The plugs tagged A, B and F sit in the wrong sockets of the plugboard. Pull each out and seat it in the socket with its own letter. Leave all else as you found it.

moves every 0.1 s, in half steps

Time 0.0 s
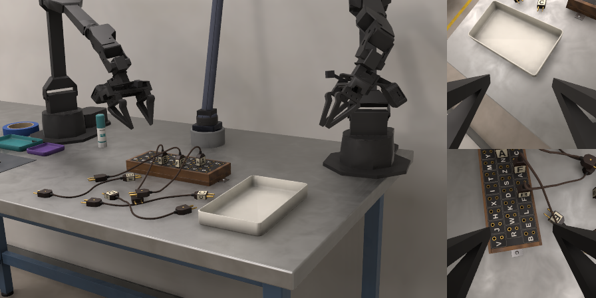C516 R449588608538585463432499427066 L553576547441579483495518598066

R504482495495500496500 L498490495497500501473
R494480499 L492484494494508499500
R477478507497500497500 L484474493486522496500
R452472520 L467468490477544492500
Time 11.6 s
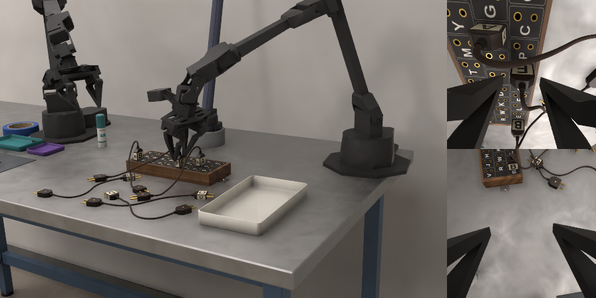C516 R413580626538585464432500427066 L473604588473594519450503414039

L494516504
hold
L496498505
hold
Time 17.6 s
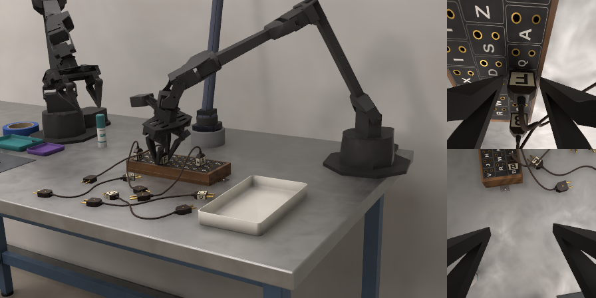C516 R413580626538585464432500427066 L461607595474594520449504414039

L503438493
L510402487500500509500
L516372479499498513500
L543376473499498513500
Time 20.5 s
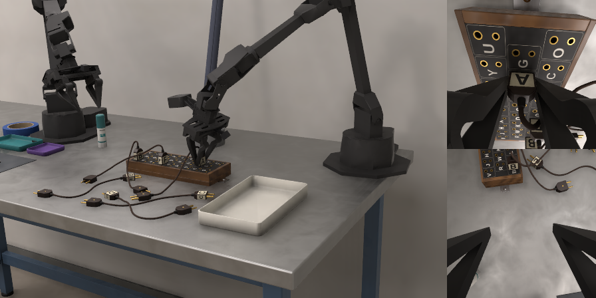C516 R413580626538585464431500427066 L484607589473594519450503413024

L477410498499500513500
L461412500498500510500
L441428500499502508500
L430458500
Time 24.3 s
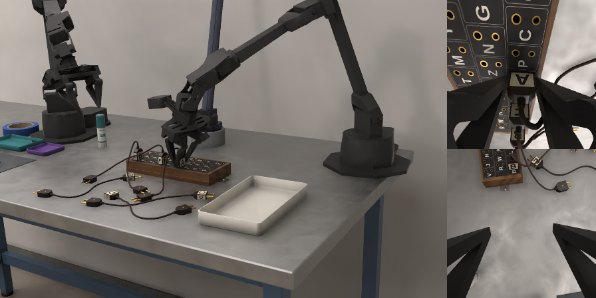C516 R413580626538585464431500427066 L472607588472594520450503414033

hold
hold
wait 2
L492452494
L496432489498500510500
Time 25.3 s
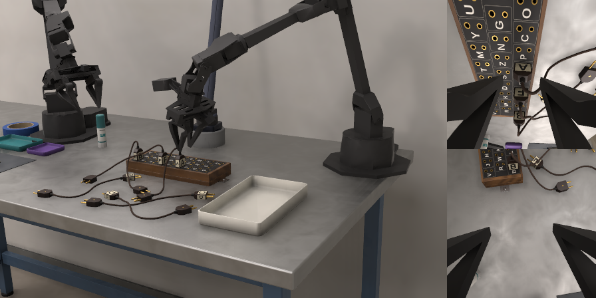C516 R413580626538585464431500427066 L477594585472594521449504414039

L548378451503500517500
L549394448504500519500
L544420456
L532442468503498512500
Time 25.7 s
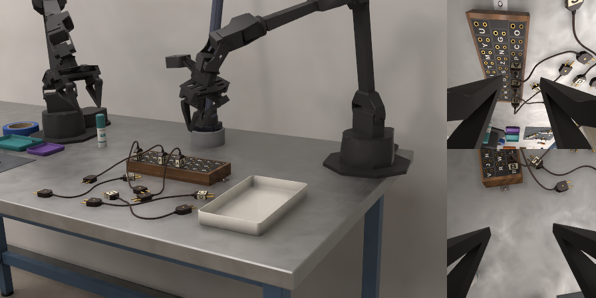C516 R413580626538585464431500427066 L484582578466591523448502414039

hold
L507470494500500509500
hold
hold
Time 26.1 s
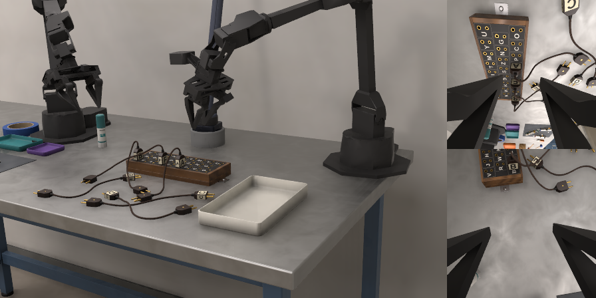C516 R413580626538585464431500427066 L485580577465591524448503414039

hold
hold
hold
hold
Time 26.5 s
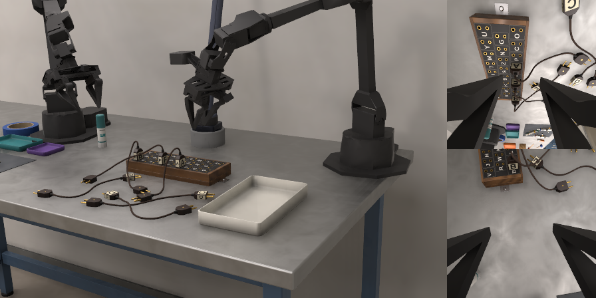C516 R413580626538585464431500427066 L485580577465591524448503414039

hold
hold
hold
hold
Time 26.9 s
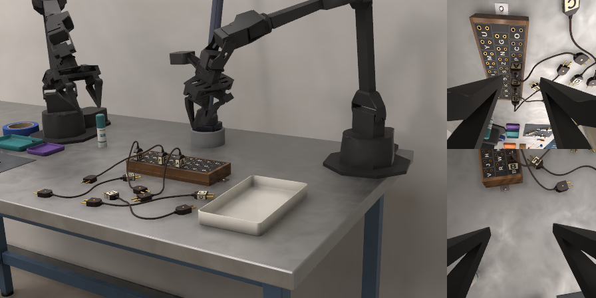C516 R413580626538585464431500427066 L485580577465591524448503414039

done
